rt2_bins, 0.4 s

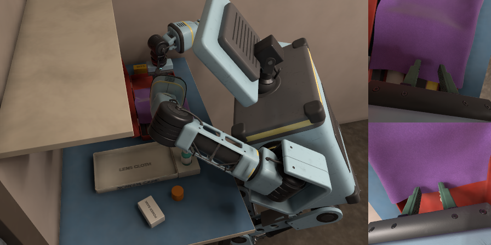R 535 -343 29, 0 0 -100, 93 36 0, 38. L 467 -157 53, 14 -34 -93, -93 -37 0, 39. Base. Camera 277 751 951, 9 -68 -72, -99 -14 1

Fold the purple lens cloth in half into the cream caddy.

0 128 128 115 128 127 130 174 128 128 116 128 128 129 173 128 128 128
